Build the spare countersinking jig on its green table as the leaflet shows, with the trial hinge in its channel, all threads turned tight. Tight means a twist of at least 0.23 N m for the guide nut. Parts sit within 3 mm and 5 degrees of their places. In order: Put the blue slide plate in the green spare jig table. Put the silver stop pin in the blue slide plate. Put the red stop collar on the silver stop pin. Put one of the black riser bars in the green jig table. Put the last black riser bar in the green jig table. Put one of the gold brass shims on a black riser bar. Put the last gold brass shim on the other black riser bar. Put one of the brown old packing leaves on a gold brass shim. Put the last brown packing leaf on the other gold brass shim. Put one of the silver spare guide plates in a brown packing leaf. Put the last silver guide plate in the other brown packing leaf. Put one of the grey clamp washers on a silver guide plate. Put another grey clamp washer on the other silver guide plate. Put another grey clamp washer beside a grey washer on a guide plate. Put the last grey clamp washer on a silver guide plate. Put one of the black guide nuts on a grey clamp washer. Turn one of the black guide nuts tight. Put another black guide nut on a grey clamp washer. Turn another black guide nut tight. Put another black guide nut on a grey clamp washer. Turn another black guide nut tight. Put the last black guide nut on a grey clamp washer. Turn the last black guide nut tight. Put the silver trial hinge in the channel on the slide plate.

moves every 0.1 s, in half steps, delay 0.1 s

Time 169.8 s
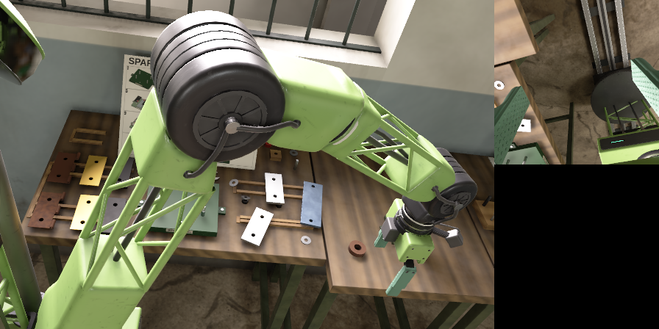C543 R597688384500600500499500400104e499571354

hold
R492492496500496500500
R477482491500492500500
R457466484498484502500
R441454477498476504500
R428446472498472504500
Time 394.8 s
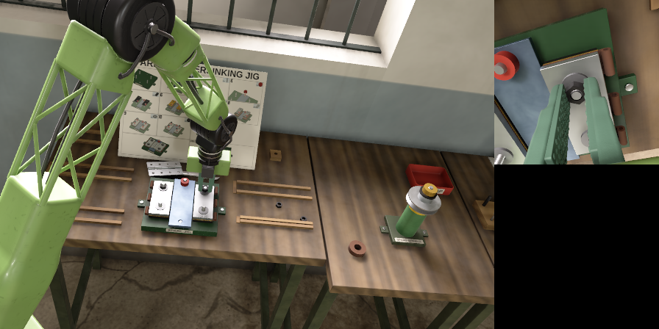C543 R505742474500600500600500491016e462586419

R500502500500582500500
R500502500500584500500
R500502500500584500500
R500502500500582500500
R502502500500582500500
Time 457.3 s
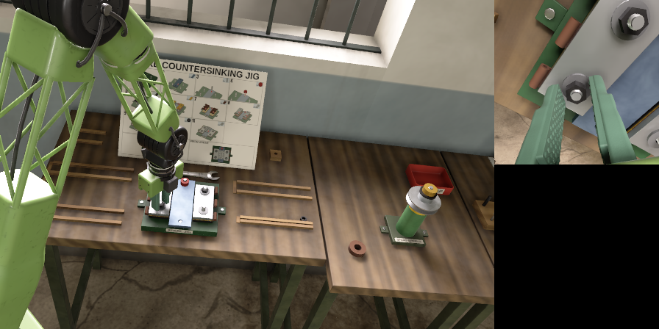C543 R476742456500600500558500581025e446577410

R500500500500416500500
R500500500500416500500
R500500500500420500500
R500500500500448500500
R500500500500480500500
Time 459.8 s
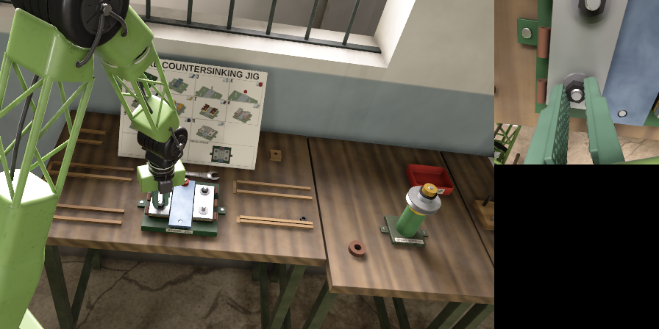C543 R476742456500600500595500533016e446577410

R500500502500584500500
R500500500500584500500
R500500502500584500500
R500500502500584500500
R500500502500584500500
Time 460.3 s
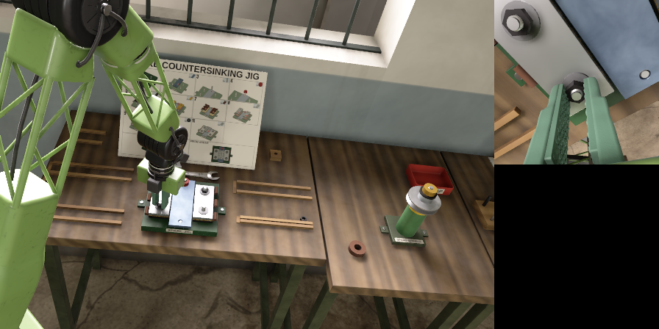C543 R476742456500600500590500457016e446577410

R500500502500584500500
R500500502502584500500
R500500502502584500500
R500500500500582500500
R500500500500582500500
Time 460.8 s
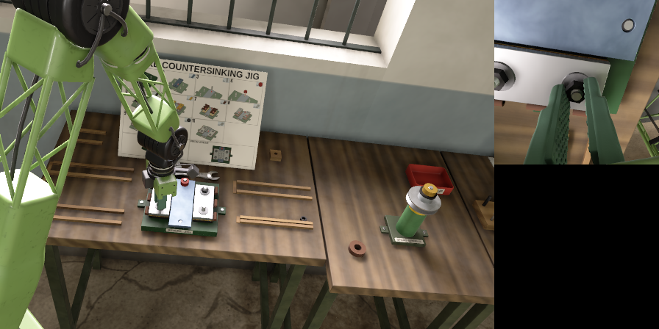C543 R476742456500600500534500406016e446577410

R500500500500584500500
R500500500500584500500
R500500500500584500500
R500502500500584500500
R500502500500584500500
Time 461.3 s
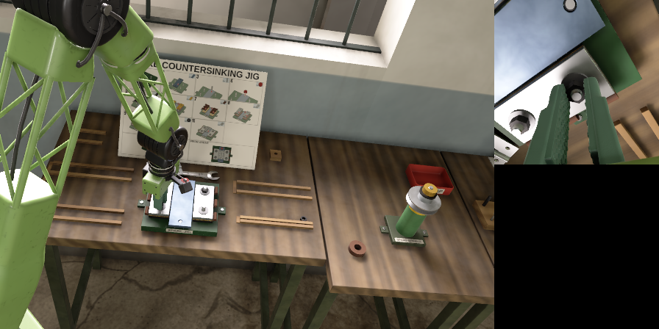C543 R476743456500600500458500409016e446577410

R500502500500584500500
R500502500500584500500
R500502500500584500500
R500502500500584500500
R500502500500584500500
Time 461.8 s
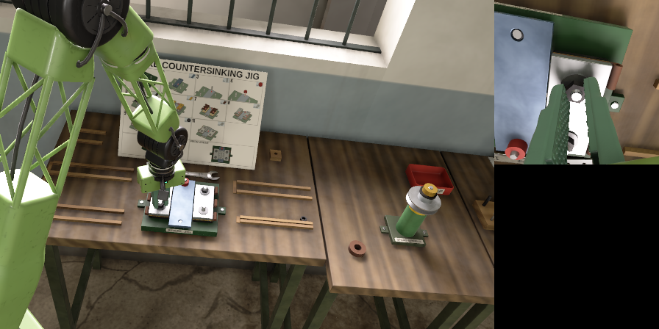C543 R476743456500600500406500465016e446577410

R500502500500584500500
R500502500500584500500
R500502500500570500500
R500502500500538500500
R500502500500512500500
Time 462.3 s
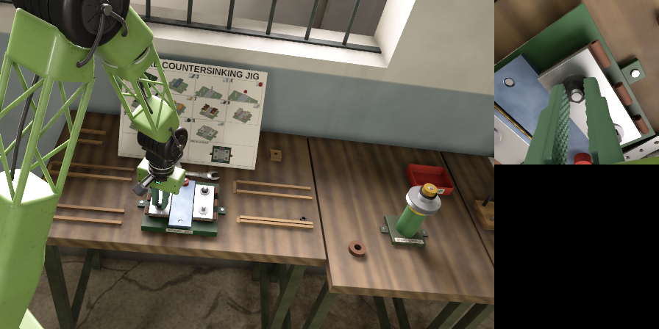C543 R476743456500600500406500534016e446577410

hold
hold
R500502500500500500510
R500502500500500500509
R500500500
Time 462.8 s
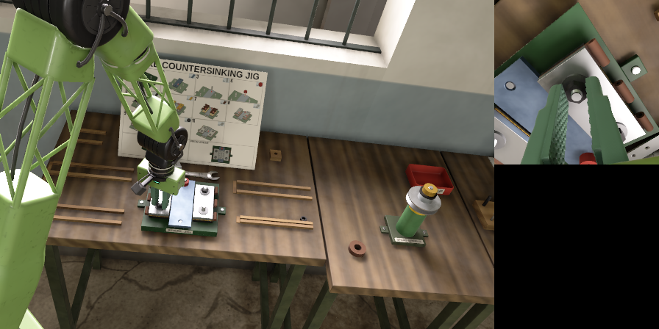C543 R476743456500600500407500536024e446577410

hold
R500500500500486500500
R500500500500454500500
R500500500500428500500
R500500500500418500500
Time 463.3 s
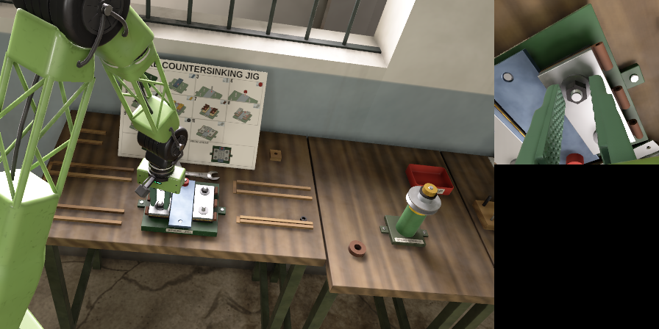C543 R476743456500600500401500515025e446577411

R500500500500416500500
R500500500500416500500
R500500500500416500500
R500500500500416500500
R500500500500416500500
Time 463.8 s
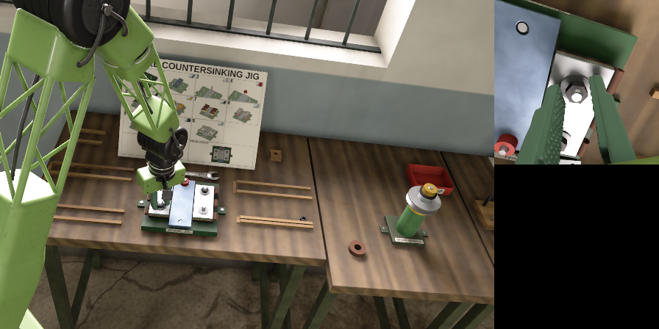C543 R476743456500600500419500441025e446577411

R500500500500416500500
R500500502500416500500
R500500500500416500500
R500500500500416500500
R500500500500416500500
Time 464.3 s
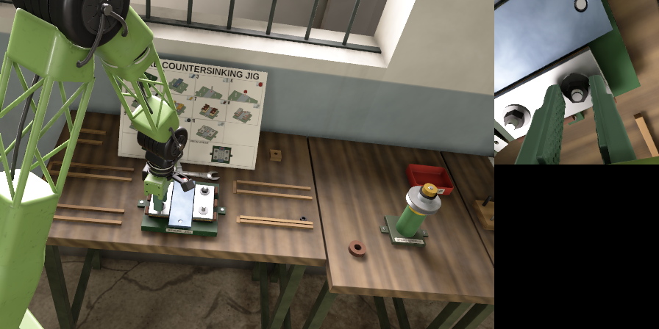C543 R476743456500600500484500401025e446577411

R500500500500416500500
R500500500500416500500
R500500500500416500500
R500500500500418500500
R500500500500418500500
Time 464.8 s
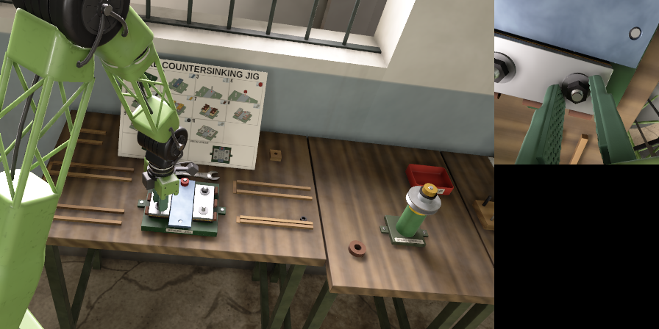C543 R476743456500600500558500419025e446577410

R500500500500416500500
R500500500500416500500
R500500500500416500500
R500500500500416500500
R500500500500416500500
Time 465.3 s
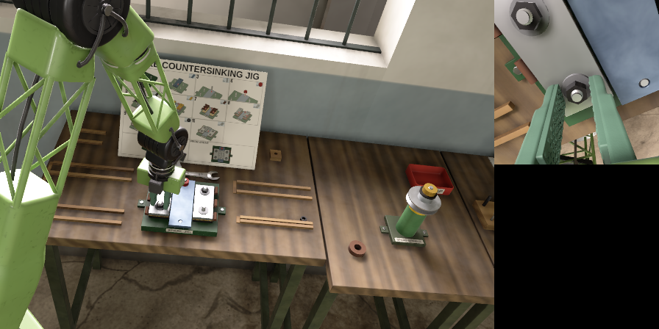C543 R476743456500600500599500483025e447577410

R500500500500416498500
R500500500500416498500
R500500500500416500500
R500500500500416500500
R500500500500416500500
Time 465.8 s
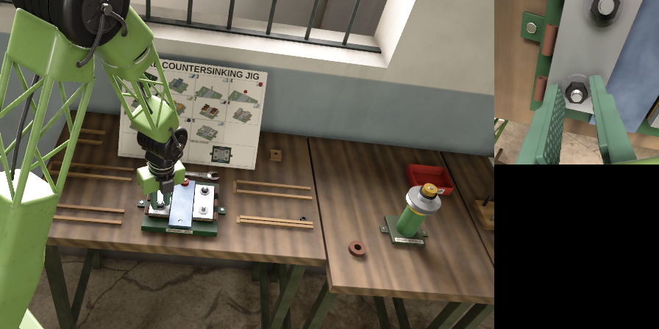C543 R476743456500600500582500557025e446577411

R500500500500416500500
R502500500500416500500
R500500500500416500500
R500500500500418500500
R500500500500418500500
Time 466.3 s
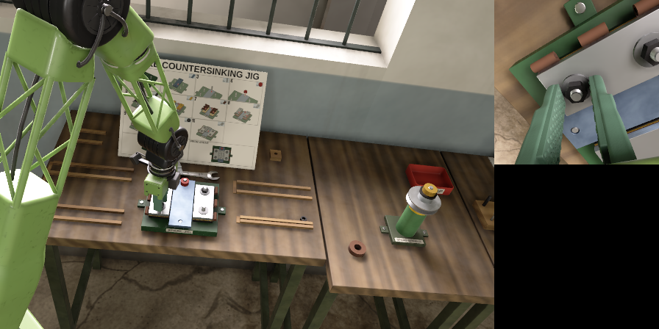C543 R476743456500600500518500598025e447577410

R500500500500440500500
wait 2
R500500500500500500500
hold
R500500500500500500475
hold
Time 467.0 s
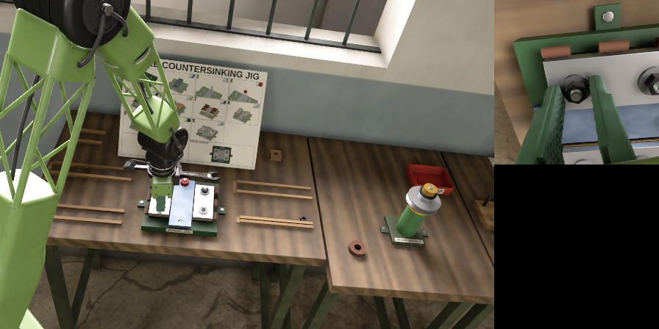C543 R476743456500600500484500599025e447577411

hold
hold
hold
hold
hold
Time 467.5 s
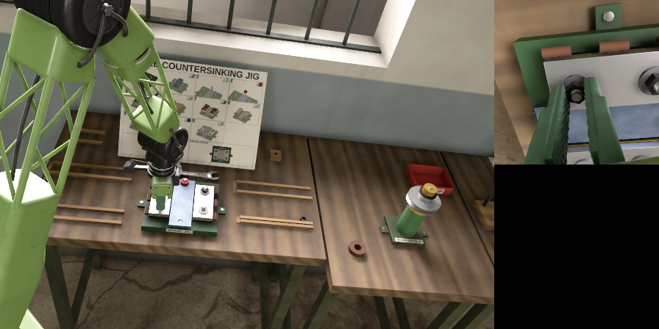C543 R476743456500600500484500599016e447577411

R500498500500524500500
R500500500500558500500
R500500500500580500500
R500500500500584500500
R500500500500584500500
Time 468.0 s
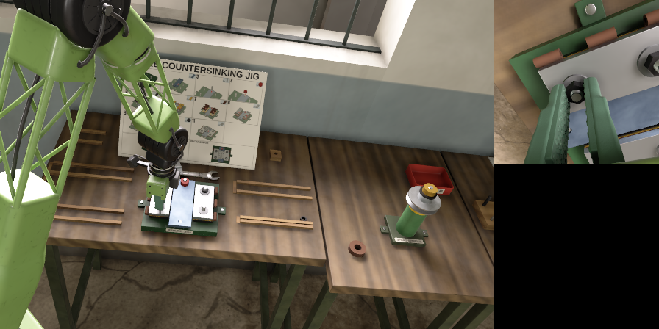C543 R476743456500600500520500598016e447577411

R500500500500584500500
R500500500500584500500
R500500500500584500500
R500500502500584500500
R500500502500584500500
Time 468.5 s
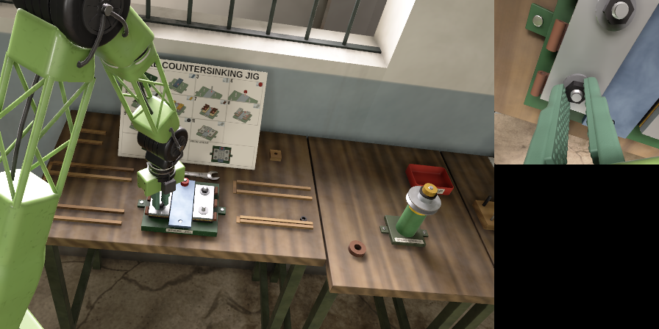C543 R476743456500600500583500556016e447577411

R500500502500584500500
R500500502500584500500
R500500502500584500500
R500500502500584500500
R500500502500584500500
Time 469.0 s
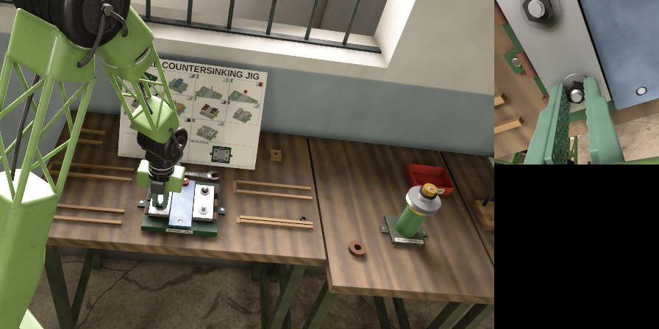C543 R476743456500600500598500481016e447577411

R500500502500584500500
R500500502500584500500
R500500502500584500500
R500500502500582500500
R500500502502582500500
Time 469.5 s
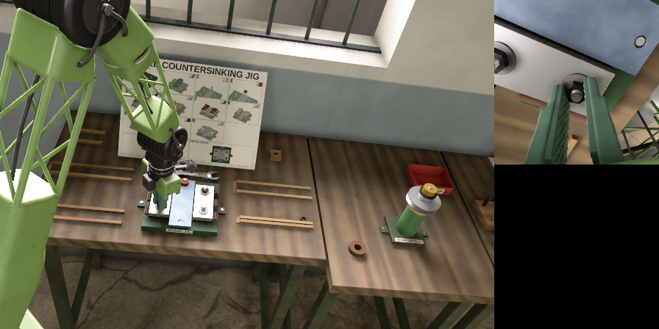C543 R476743456500600500557500418016e447577411

R500500502502584500500
R500500500500584500500
R500500500500584500500
R500500500500584500500
R500500500500584500500
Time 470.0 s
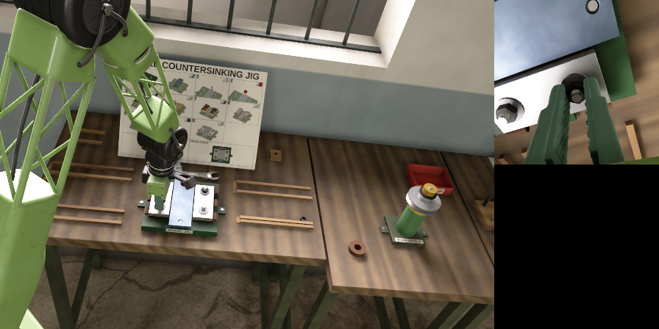C543 R476743456500600500483500401016e447577411

R500500500500584500500
R500500500500584500500
R500500500500584500500
R500500500500584500500
R500500500500584500500
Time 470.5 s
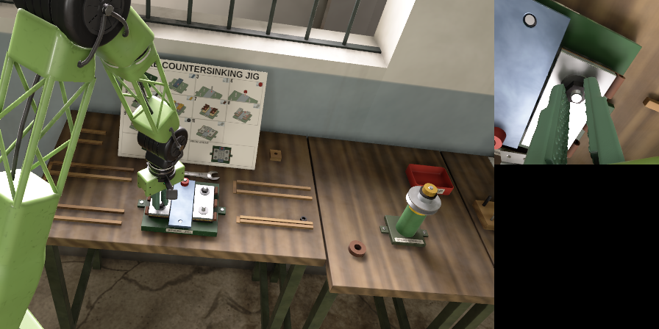C543 R476743456500600500419500442016e447578411

R500500500500584500500
R500500500500584500500
R500500500500584500500
R500500500500576500500
R500500500500546500500
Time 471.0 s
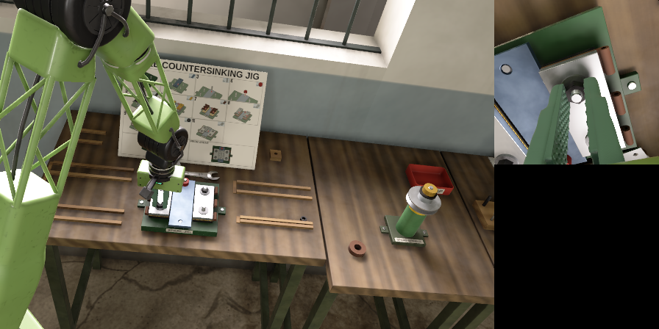C543 R476743456500600500401500516016e447578411

hold
hold
R500500500500500500510
R500500500500500500509
hold
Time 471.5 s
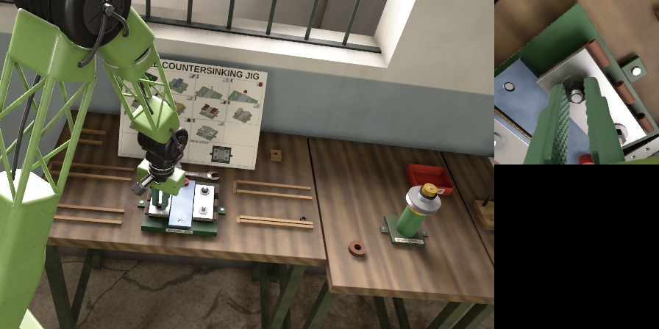C543 R476743456500600500407500536020e447578411

hold
hold
R500500500500478500500
R500500500500446500500
R500500500500424500500
R500500500500418500500
